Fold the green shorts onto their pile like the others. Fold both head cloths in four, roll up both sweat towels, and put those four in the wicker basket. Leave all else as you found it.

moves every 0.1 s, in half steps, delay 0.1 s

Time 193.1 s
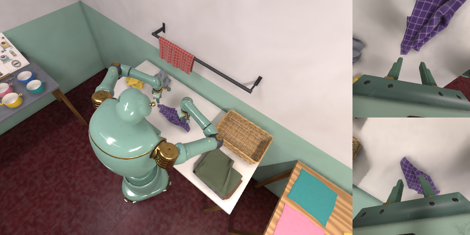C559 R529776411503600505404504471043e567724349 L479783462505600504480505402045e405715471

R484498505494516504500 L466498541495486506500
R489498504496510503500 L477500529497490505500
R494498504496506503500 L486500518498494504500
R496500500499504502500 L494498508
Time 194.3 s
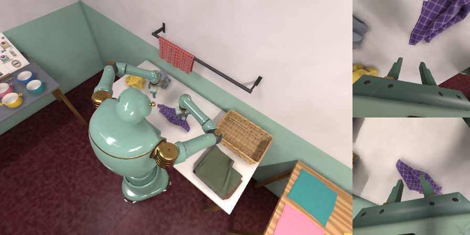C559 R526776412500600500401500483043e566722352 L473783471500600500483500401045e402714471

L511502496500530500500
L513506497500534500500
L511508496500536500500
L511508496501536498500
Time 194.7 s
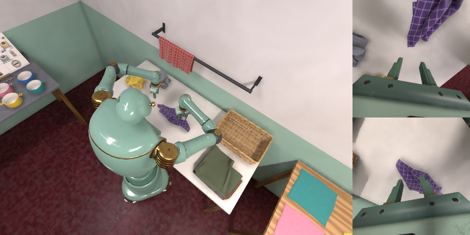C559 R526776412500600500401500483043e566722352 L476784470499600500460500408045e404716471

L511510496501534498500
L511512496500534500500
L510514498500536500500
L508516497500536500500
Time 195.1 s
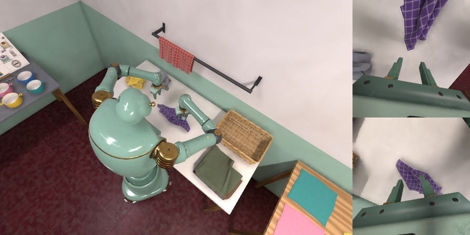C559 R526776412500600500401500483043e566722352 L478787470500600500437500423045e407719470

L506518496500534500500
L507520499500534500500
L505522498500536500500
L505522498501536498500
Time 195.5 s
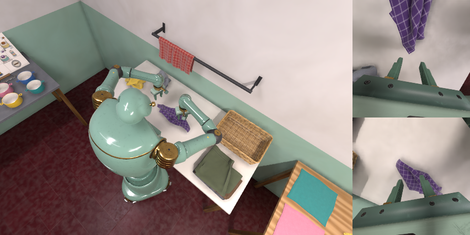C559 R526776412500600500401500483043e566722352 L480791469499600500418499443045e409723470

L506524496501534498500
L505526498500534500500
L504528497498536499497
L503530499500536500500
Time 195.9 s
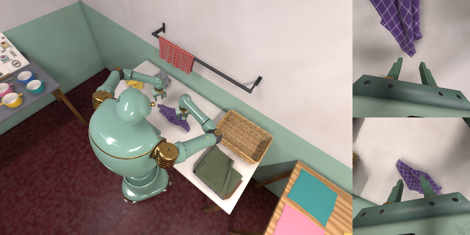C559 R526776412500600500401500483043e566722352 L481797469499600500405500467045e410727468

L503532499500534500500
L503532499500534500500
L501534498501534498500
L500536500501534498500
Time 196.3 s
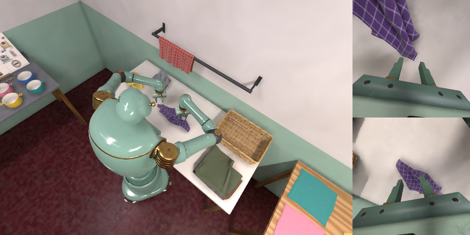C559 R526776412500600500401500483043e566722352 L482805469499600500400499494042e412731467

L499538497500532500500
L499544497500518500500
L500548500
L500538500e508512493
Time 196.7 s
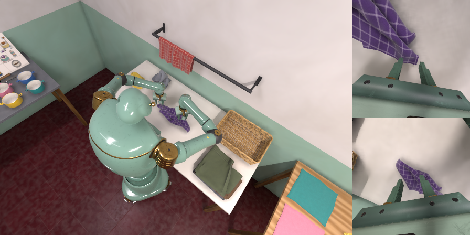C559 R526776412500600500401500483043e566722352 L482814469499600500401499512042e413737464

L498524499
L498512499
L500508500
L500506500
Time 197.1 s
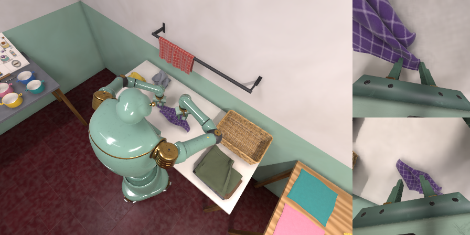C559 R526776412500600500401500483043e566722352 L482819469500600500401500512042e414738464

L498508499
hold
hold
hold
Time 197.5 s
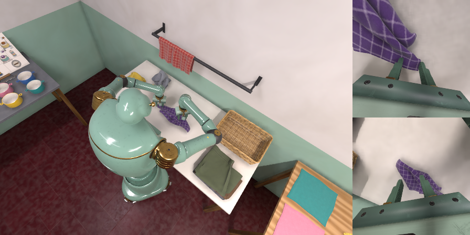C559 R525776412500600500401500483043e566722352 L482819469501600500401501512042e414738464

L500508500501502503495
L503508499501502503490
L503508499
L503508499499498502495
L504508497
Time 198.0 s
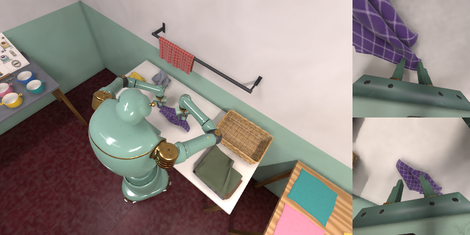C559 R525776412500600500401500483043e566722352 L483819469501600500401501513026e415738463

L503508499502500501495
L505508498
L503508499501500503494
L503508499
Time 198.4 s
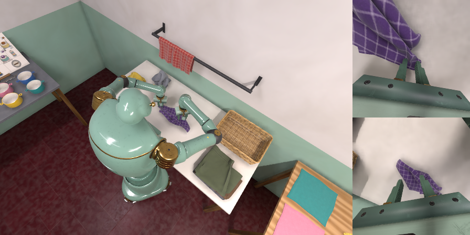C559 R525776412500600500401500483043e566722352 L484819469501600500401501513016e416738463

L503508499501500503495
L505508498
L504508497500500500497
L504508497
